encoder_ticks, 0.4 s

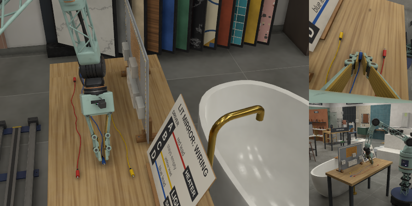R joints 52 57 112 140 -39 160, 294 -554 821, -52 0 -86, -9 99 5, 13. Torso joints 221. Camera -876 -524 1951, 78 -16 -61, -19 -98 1
2635,2699,3317,3638,1605,3872,13,221

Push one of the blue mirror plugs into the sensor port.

2595,2650,3360,3532,1619,3853,0,221
